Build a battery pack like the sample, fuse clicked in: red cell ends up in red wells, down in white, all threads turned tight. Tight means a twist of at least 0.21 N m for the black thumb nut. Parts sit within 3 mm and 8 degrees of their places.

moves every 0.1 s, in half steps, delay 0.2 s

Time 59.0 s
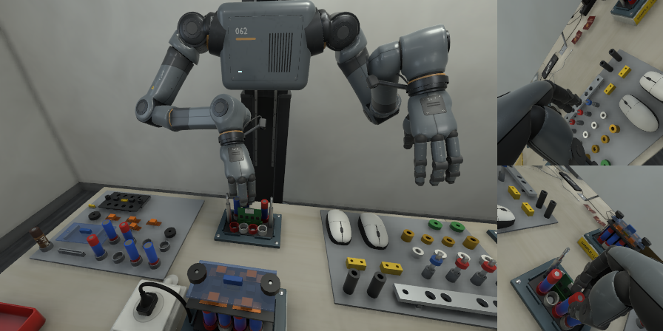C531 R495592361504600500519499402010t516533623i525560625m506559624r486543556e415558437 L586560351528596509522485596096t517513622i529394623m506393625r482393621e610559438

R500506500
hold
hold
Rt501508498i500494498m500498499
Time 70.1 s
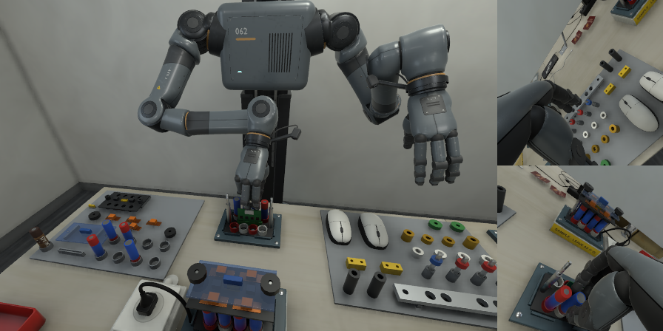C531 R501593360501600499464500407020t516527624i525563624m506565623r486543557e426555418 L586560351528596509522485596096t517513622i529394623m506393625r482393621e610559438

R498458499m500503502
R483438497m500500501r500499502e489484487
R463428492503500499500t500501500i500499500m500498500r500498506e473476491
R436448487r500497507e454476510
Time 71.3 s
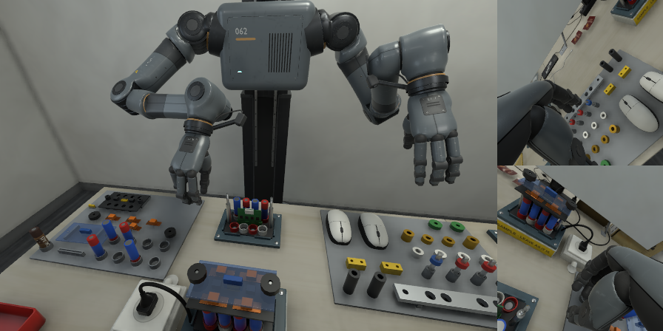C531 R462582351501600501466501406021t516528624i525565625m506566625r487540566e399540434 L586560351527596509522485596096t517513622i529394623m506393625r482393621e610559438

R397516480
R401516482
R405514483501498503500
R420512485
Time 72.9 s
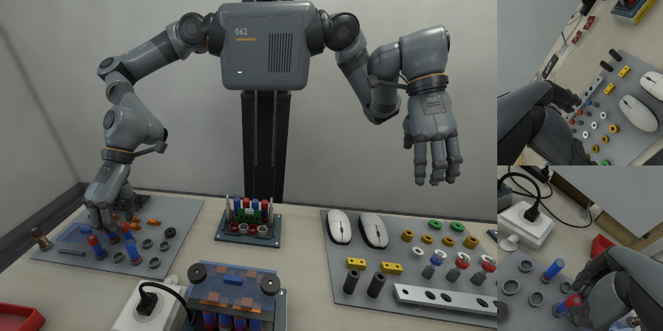C531 R424595343501600501469501405021t516528624i525565625m506566625r487540566e390530446 L586560351528596509522485596096t517513622i529394623m506393625r482393621e610559437

hold
Rt500501500i500498500m500498500
Rt500505500i499494500m500495500
Rm500495500
Rt500505500i499494500m500494500
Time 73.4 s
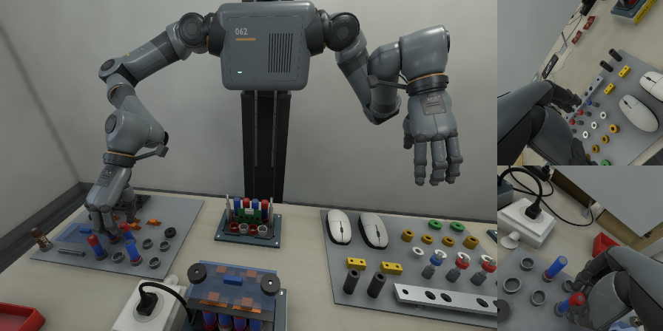C531 R424596343501600501469501405020t516528624i525565625m506565625r487540566e390530446 L586560351528596509522485596096t517513622i529394623m506393625r482393621e610559437

Rt501500500i500498500m500494500
Rt501502499i500498499m500499499
Rt501507498i500496498m500498498
Rt501511497i500495498m500498498r500500497
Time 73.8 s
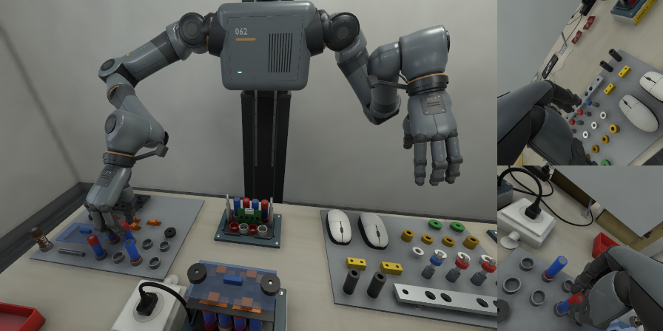C531 R424596343501600501469501405013t517530624i525560625m506559625r487540566e390530446 L586560351528596509522485596096t517513622i529394623m506393625r482393621e610559437

hold
Rm500497499r500500497
Rr500500497
Rr500500497
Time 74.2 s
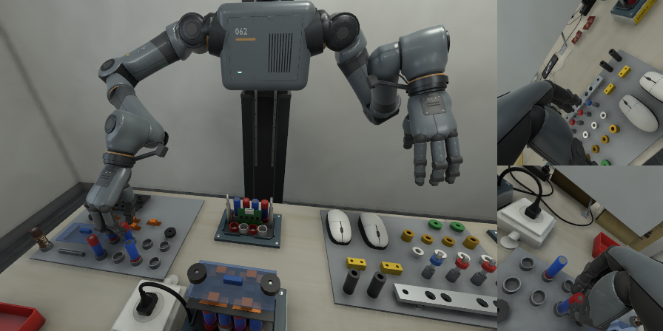C531 R424596343501600501469501405011t517532623i525560625m506560624r487540563e390530446 L586560351528596509522485596096t517513622i529394623m506393625r482393621e610559437

Ri500495499r500500497
Rt501510497i500494498m500496498r500500497
R504484500
R513466501r500501498
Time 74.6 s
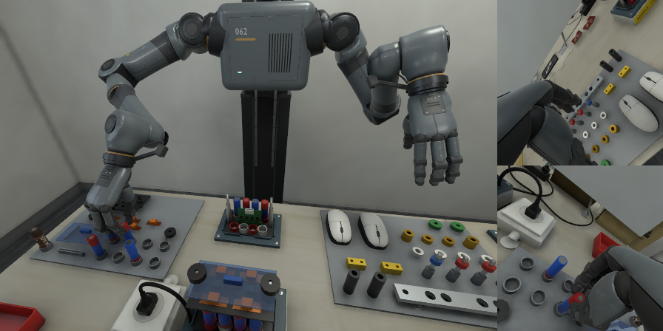C531 R424596343501600501469501405011t517533623i525560625m506560624r487540560e390530446 L586560351528596509522485596096t517513622i529394623m506393625r482393621e610559437

R542460504500496500500r500501498
R574466509500492500500t501510497
R593474512500490500500t501511497i499493498m500495498r500501499
R599476511500488500500e518520466
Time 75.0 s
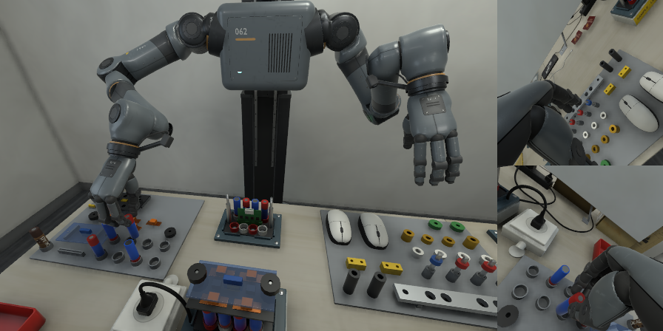C531 R433588344501600501472501404010t516533623i525559625m506559624r487541557e390530444 L586560351528596509522485596096t517513622i529394623m506393625r482393621e610559437

R599478511503488499500r500502499e521520461
R599476511503488499500e526524457
R600476512500488500500e530528455
R600476512500488500500e534526451
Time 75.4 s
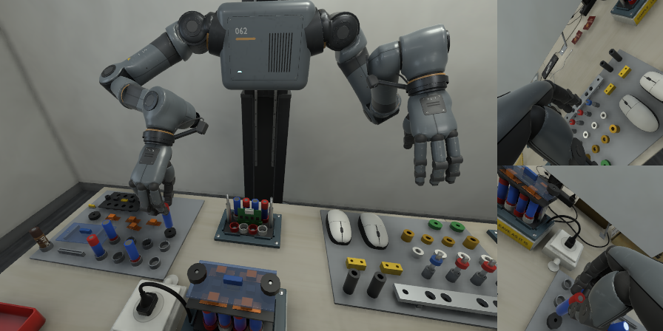C531 R455583347501600502480502402010t516533623i525559625m506559624r486543556e395535436 L586560351528596509522485596096t517513622i529394623m506393625r482393621e610559438

R599480511501488498500
R599484511501488498500
R590504510500488500500
R576528509500490500500
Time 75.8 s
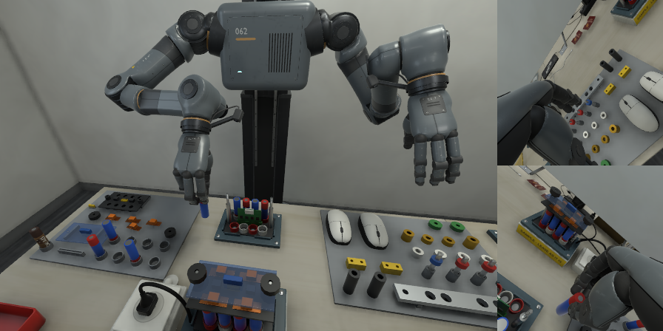C531 R476579350501600502489502401010t516533623i525559625m506559624r486543556e404541425 L586560351528596509522485596096t517513622i529394623m506393625r482393621e610559437

R548542506501492498500
R520544502501494498500e509510501
R502534501e500502504
hold
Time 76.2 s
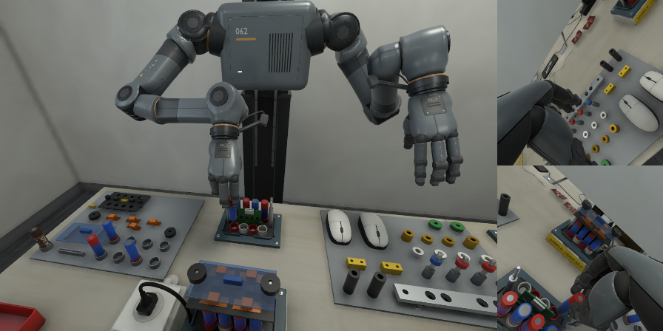C531 R488586351501600502495502400010t516533623i525559625m506559624r486543556e410546422 L586560351528596509522485596096t517513622i529394623m506393625r482393621e610559437

R499502502
hold
hold
R500502500497500501500
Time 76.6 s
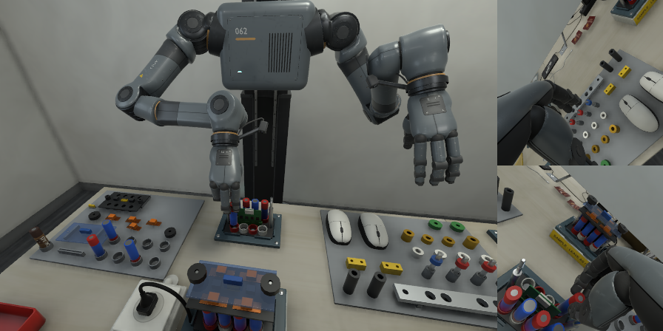C531 R488588351501600502496502400010t516533623i525559625m506559624r486543556e410546422 L586560351528596509522485596096t517513622i529394623m506393625r482393621e610559438

R499506502495500501500
R501508503
R500510500
R500510500
